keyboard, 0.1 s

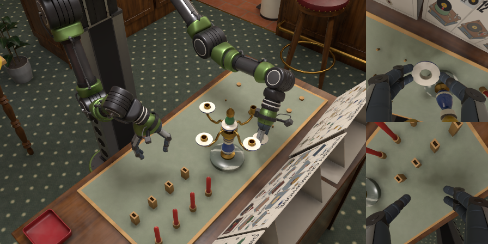R -141 967 799, 7 99 -12, -98 4 -20, 65, tips 0 -42 145, 12 41 146, -12 41 146. L 237 1001 876, -7 100 6, -41 2 -91, 49, tips 0 32 145, 12 -34 147, -12 -34 147. Base. Camera 1112, -3 72 69, 100 4 0

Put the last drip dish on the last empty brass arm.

L> d3 r22 w2 q2 x15
